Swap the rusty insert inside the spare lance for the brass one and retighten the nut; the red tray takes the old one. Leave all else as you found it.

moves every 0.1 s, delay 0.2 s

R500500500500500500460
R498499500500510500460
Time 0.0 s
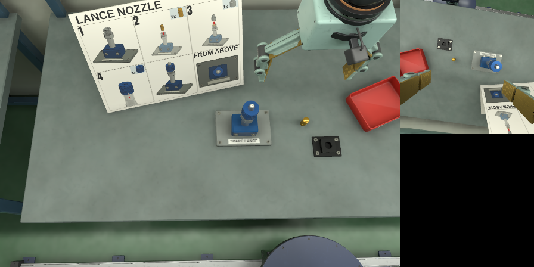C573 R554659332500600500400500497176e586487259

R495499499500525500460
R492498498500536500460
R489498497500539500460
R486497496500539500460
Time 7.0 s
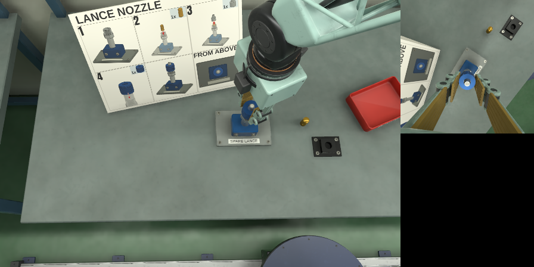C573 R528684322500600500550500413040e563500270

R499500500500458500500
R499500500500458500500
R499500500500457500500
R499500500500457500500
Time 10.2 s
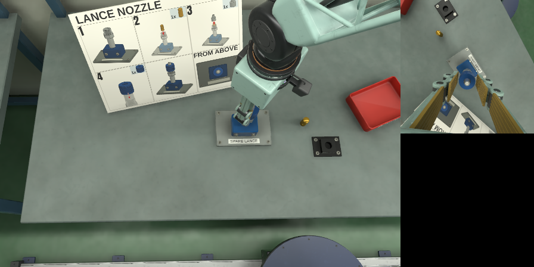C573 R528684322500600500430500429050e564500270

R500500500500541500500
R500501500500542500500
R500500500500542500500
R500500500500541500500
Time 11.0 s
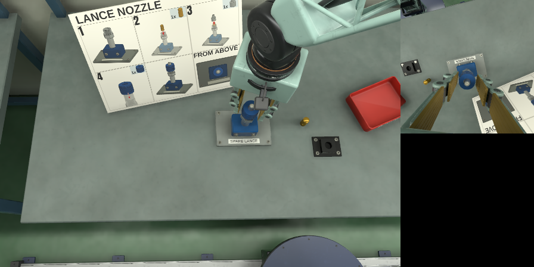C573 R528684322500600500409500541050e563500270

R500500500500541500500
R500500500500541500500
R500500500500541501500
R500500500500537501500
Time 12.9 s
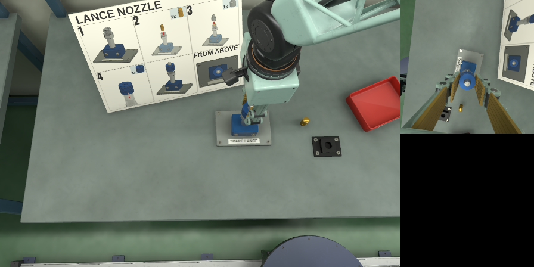C573 R528684322500600500489500599041e563500270

R500500500500458500500
R500500500500458500500
R500500500500458500500
R500500500500457500500
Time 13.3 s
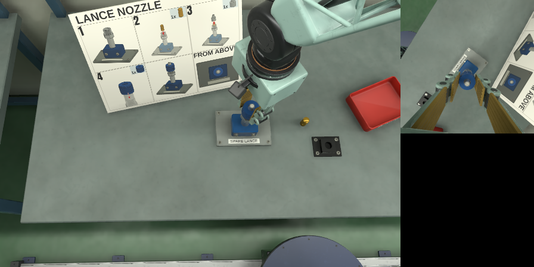C573 R528684322500600500443500582041e563500270

R500500500500457500500
R500500500500458500500
R500500500500458500500
R500500500500458500500
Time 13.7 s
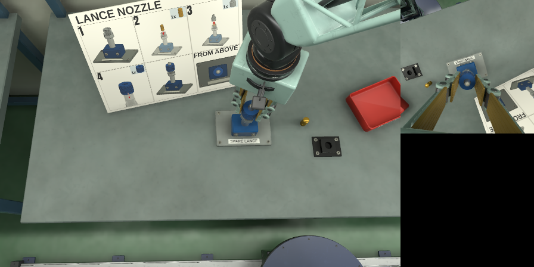C573 R528684322500600500406500533041e563500270

R500500500500458500500
R500500500500458500500
R500500500500457500500
R500500500500457500500
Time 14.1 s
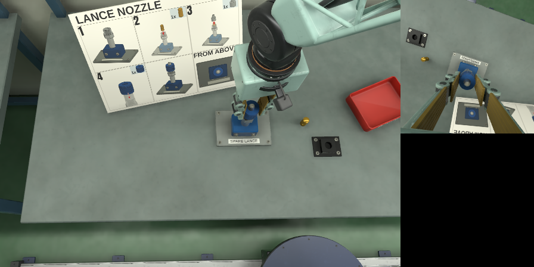C573 R528684322500600500406500465041e563500270

R500500500500458500500
R500500500500458500500
R500500500500458500500
R499500500500457500500
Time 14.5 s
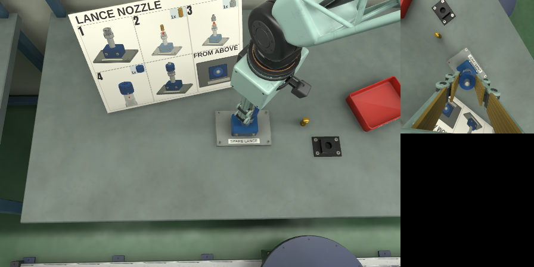C573 R528684322500600500438500422041e564500270

R499500500500457500500
R499500500500458500500
R500500500500458500500
R500500500500458500500
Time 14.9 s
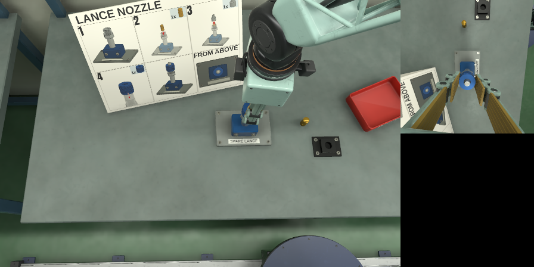C573 R528684322500600500495500400041e564500270

R499500500500457500500
R499500500500457500500
R499500500500458500500
R500500500500458500500
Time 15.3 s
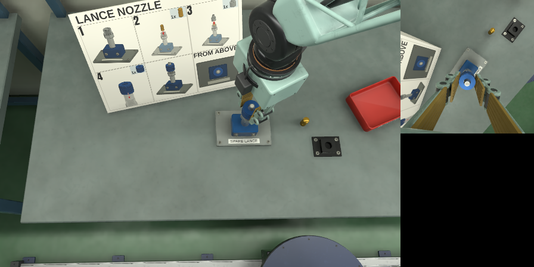C573 R528684322500600500554500416041e564500270

R500500500500458500500
R500500500500457500500
R499500499500457500500
R500500499500458500500
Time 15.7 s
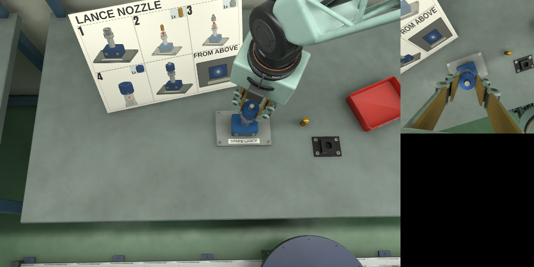C573 R528684323500600500593500463041e564500270

R500500499500460500500
R500500500500469500500
R500500499500481500510
R500500499500492500509
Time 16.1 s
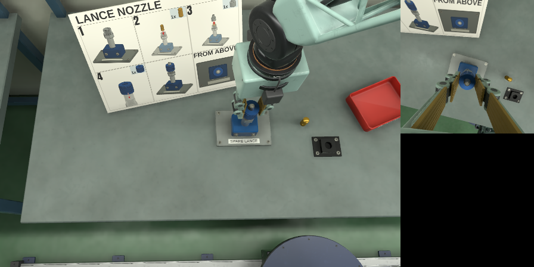C573 R528684323500600500598500522041e564500270

hold
hold
R500500501500502500500
R500500501500515500500
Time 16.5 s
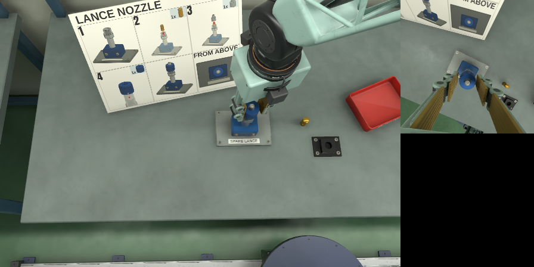C573 R528684322500600500594500533050e564500270

R500500500500531500500
R500500500500540500500
R500500500500542500500
R500500500500542500500
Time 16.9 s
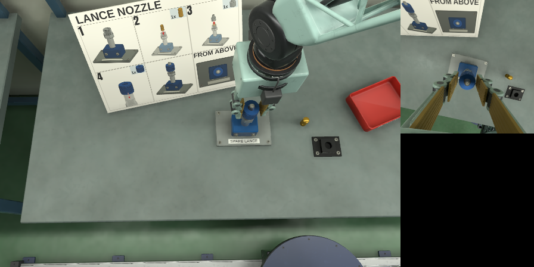C573 R528684322500600500600500504050e564500270

R500500500500542500500
R500500500500541500500
R500500500500541500500
R500500500500541500500
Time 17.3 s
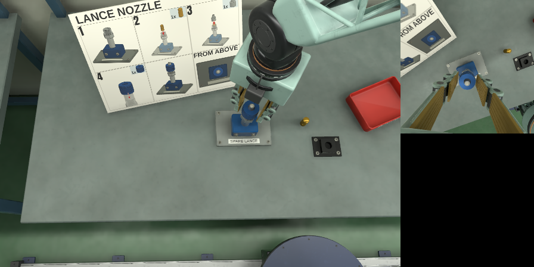C573 R528684322500600500584500446050e564500270

R500500500500541500500
R500500500500541500500
R500500500500541500500
R500500500500541500500
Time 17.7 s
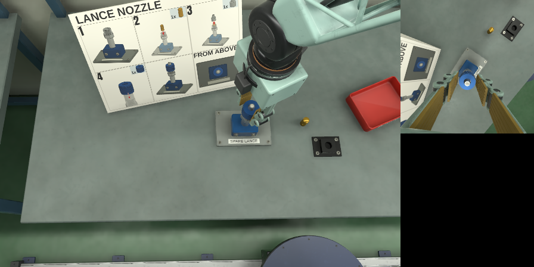C573 R528684322500600500538500408050e564500270

R500500500500541500500
R500500500500542500500
R500500500500541500500
R500500500500541500500
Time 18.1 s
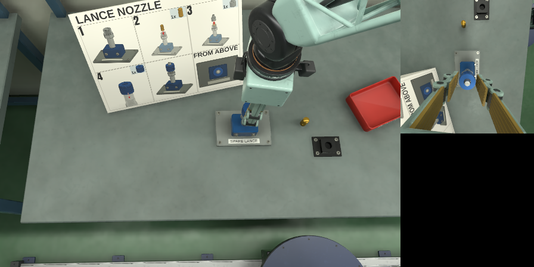C573 R528684322500600500479500402050e564500270

R500500500500541500500
R500500500500541500500
R500500500500541500500
R500500500500541500500
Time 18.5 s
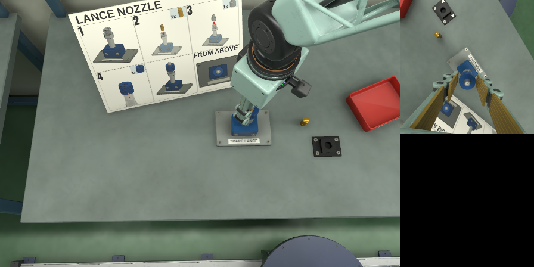C573 R528684322500600500427500432050e564500270

R500500500500541500500
R500500500500541501500
R500500500500541501500
R500500500500542500500
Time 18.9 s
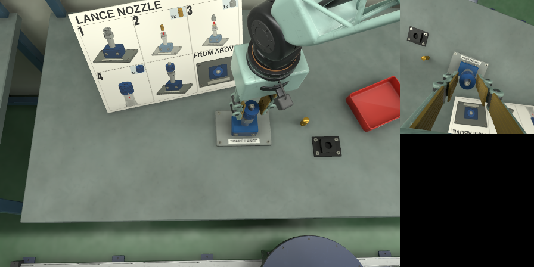C573 R528684322500600500401500485050e563500270

R499500500500542500500
R499500500500541500500
R500500499500541500500
R500500500500541500500
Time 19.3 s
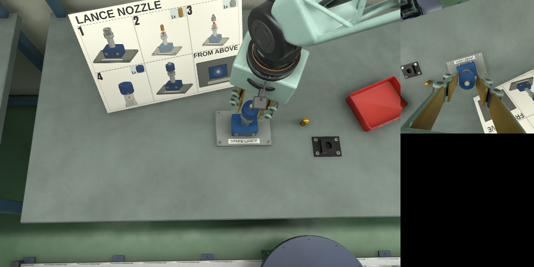C573 R528684322500600500411500545050e564500270

R500500500500541500500
R500500500500541500500
R500500500500541500500
R500500500500534500500
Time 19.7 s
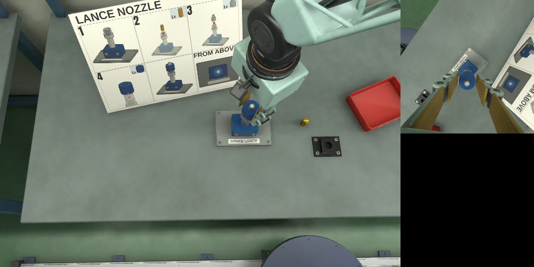C573 R528684322500600500452500588050e563500270

R500500500500518500500
R500500500
hold
hold
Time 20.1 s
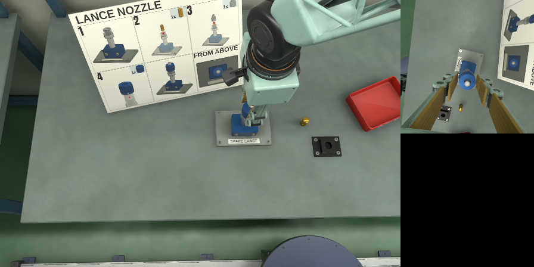C573 R528684322500600500489500599050e563500270

R500500500500500501480
hold
R501500500500500500500
hold
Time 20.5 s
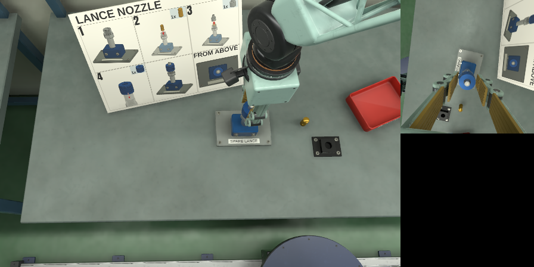C573 R528684322500600500489500599050e564500270

hold
hold
hold
hold
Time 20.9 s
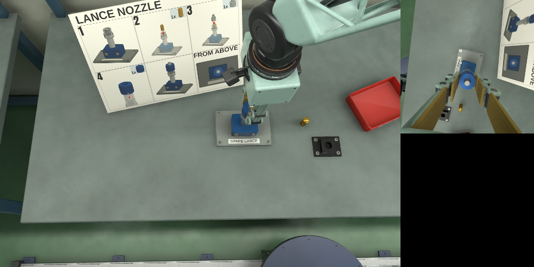C573 R528684322500600500489500599041e564500270

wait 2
R500500500500492500500
R500500500500476500500
R500500500500463500500
R500500500500458500500
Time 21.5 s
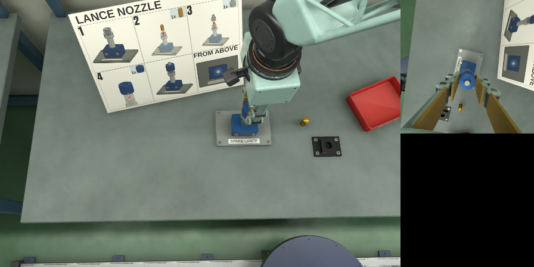C573 R528684322500600500485500599040e564500270

R500500500500457500500
R500500500500458500500
R500500500500458500500
R500500500500458500500
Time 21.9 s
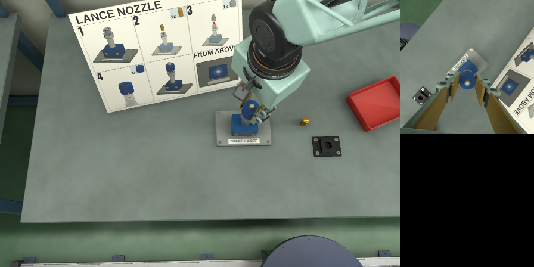C573 R528684322500600500433500574040e564500270

R500500500500458500500
R500500500500457500500
R500500500500457500500
R500500500500458500500
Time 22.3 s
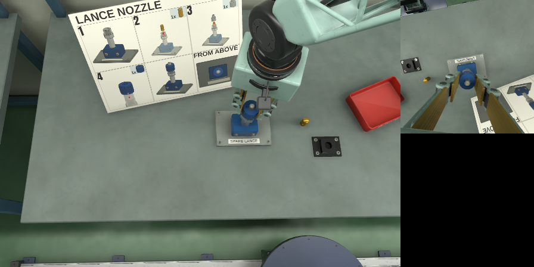C573 R528684323500600500402500522040e564500270

R500500500500458500500
R500500500500457500500
R500500500500457500500
R500500500500458500500
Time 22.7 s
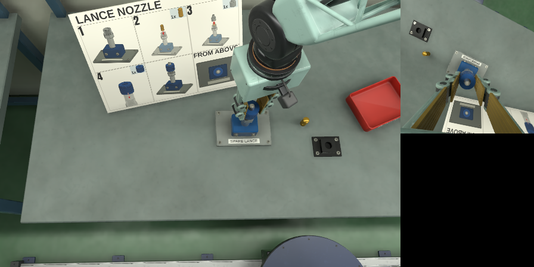C573 R528684323500600500408500461040e564500270

R500500500500458500500
R500500500500458500500
R500500500500458500500
R500500500500458500500
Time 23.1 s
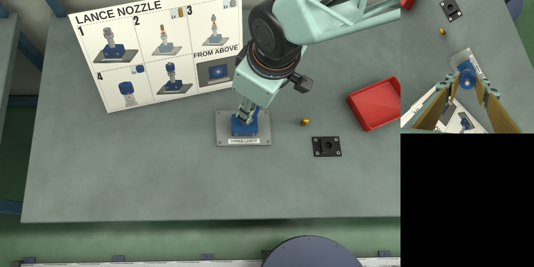C573 R528684322500600500448500415040e564500270

R500500500500458500500
R501500500500458500500
R501500500500457500500
R500500500500457500500
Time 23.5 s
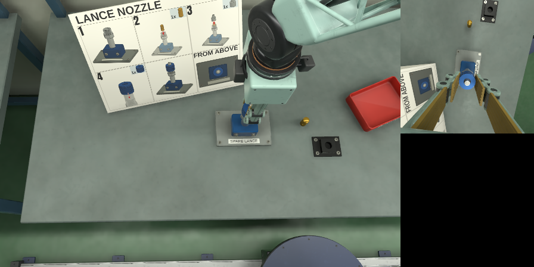C573 R528684322500600500507500400040e564500270

R500500500500458500500
R500500500500458500500
R500500500500457500500
R500500500500457500500
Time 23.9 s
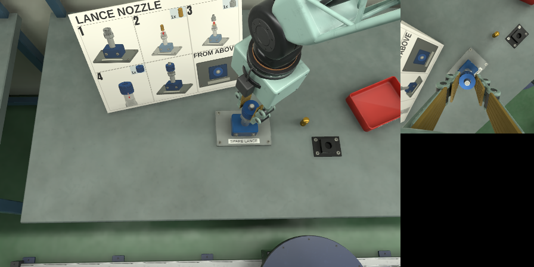C573 R528684322500600500570500428040e564500270

R500500500500458500500
R500500500500458500500
R500500500500458500500
R500500500500462500500
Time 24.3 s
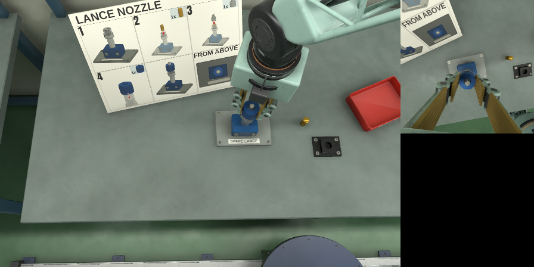C573 R528684322500600500597500475040e564500270

R500500500500473500500
R500500500500485500510
R500500500500494500500
hold
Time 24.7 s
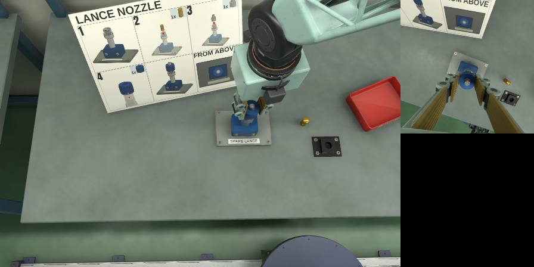C573 R528684322500600500596500528040e564500270

hold
hold
hold
R500500500500505500500
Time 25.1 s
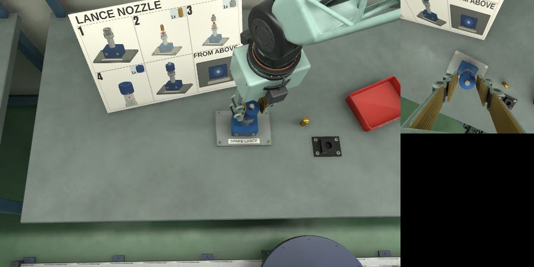C573 R528684322500600500594500533050e564500270

R500500500500520500500
R500500500500534500500
R500500500500541500500
R500500500500542500500
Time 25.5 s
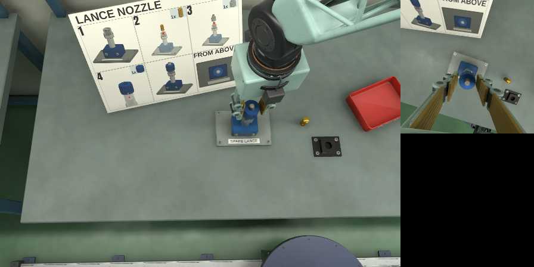C573 R528684322500600500599500515050e564500270

R500500500500541500500
R500500500500541500500
R500500500500542500500
R500500500500541500500
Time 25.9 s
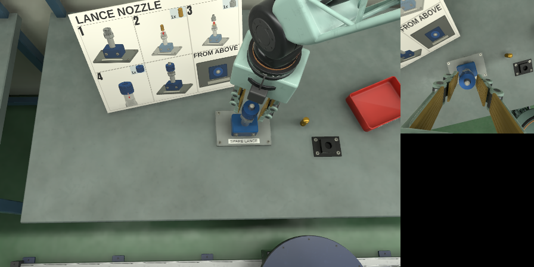C573 R528684322500600500589500455050e564500270

R500500500500541500500
R500500500500541500500
R500500500500541500500
R500500500500541500500
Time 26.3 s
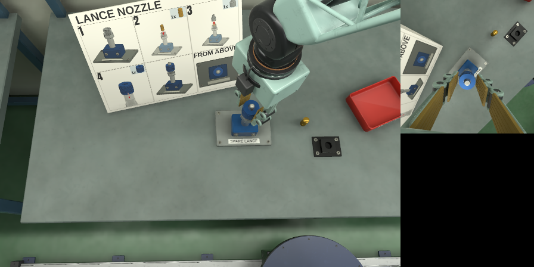C573 R528684322500600500548500412050e564500270

R500500500500541500500
R500500500500541500500
R500500500500542500500
R500500500500542500500
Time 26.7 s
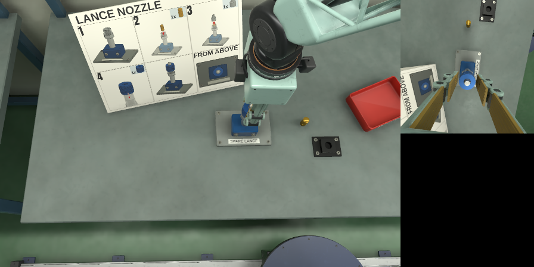C573 R528684322500600500489500401050e564499270

R500500500500541500500
R500500500500541500500
R500500500500541500500
R500500500500541500500
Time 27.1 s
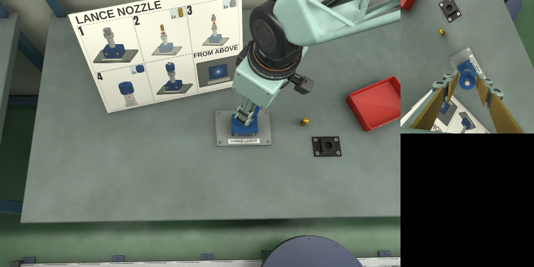C573 R528684322500600500434500425050e564499270

R500500500499541500500
R500500500499541500500
R500500500500541500500
R500500500500541500500
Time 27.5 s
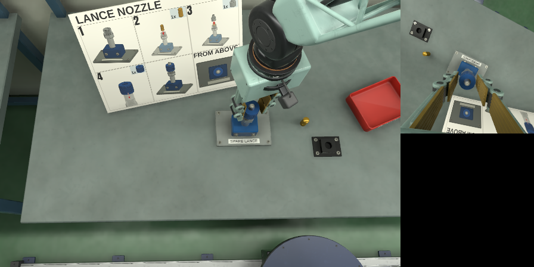C573 R528684322500600500403500475050e564500270

R500500500500541500500
R500500500500541500500
R500500500500541500500
R500500500500542500500
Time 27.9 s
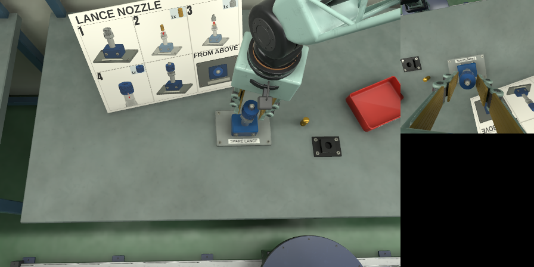C573 R528684323500600500406500535050e564500270

R500500500500542500500
R500500500500541500500
R500500500500541500500
R500500500500540500500
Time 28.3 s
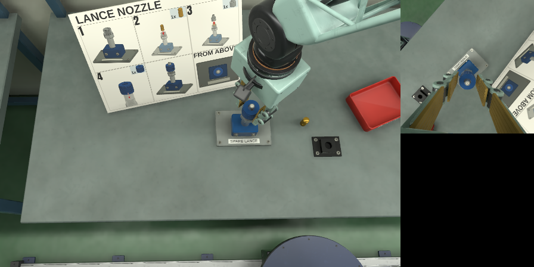C573 R528684322500600500450500586050e564500270

R500500500500529500500
R500500500500513500500
hold
hold
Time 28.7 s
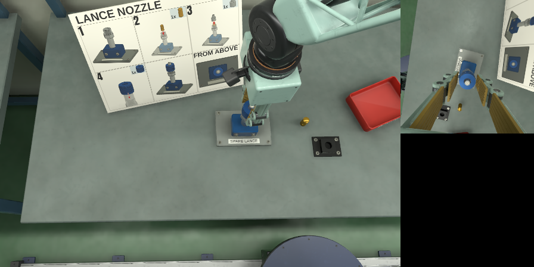C573 R528684322500600500488500599050e564500270

R500500500500499500479
hold
R499500500500500500500
hold
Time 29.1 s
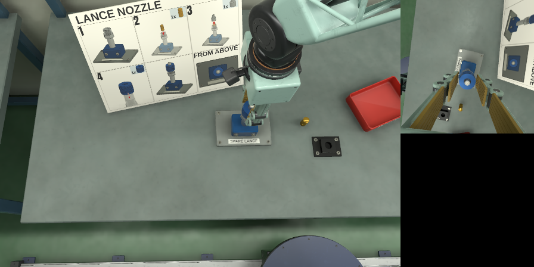C573 R528684322500600500488500599044e564500270

hold
hold
R500500500500495500500
R500500500500479500500
R499500500500465500500
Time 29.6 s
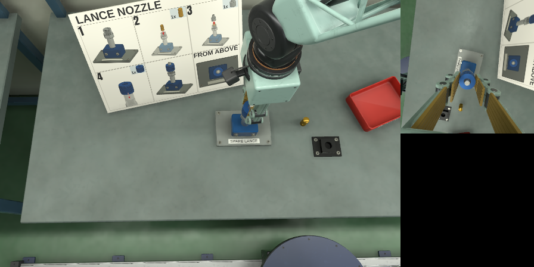C573 R528684322500600500489500599041e564500270

R499500500500458500500
R499500500500458500500
R500499500500458500500
R500499500500458500500
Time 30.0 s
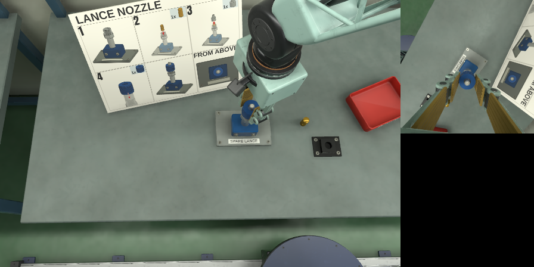C573 R528684322500600500448500585041e564500270

R500500500500457500500
R500500499500457500500
R500499499500458500500
R500499499500458500500
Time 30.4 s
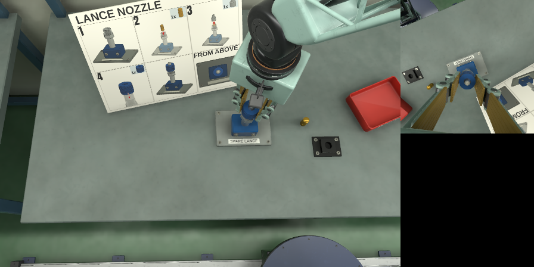C573 R528684323500600500408500539041e564500270

R500499499500458500500
R500499500500458500500
R500499500500458500500
R500499500500457500500
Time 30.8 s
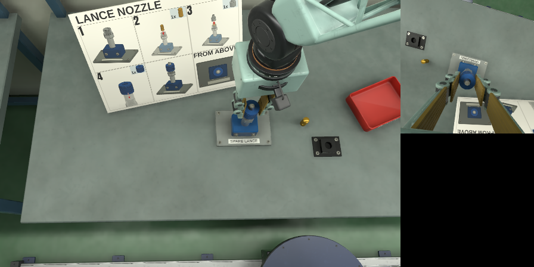C573 R528684323500600500402500479041e564499270

R500499499500457500500
R500499500500458500500
R500499500500458500500
R500499500500458500500
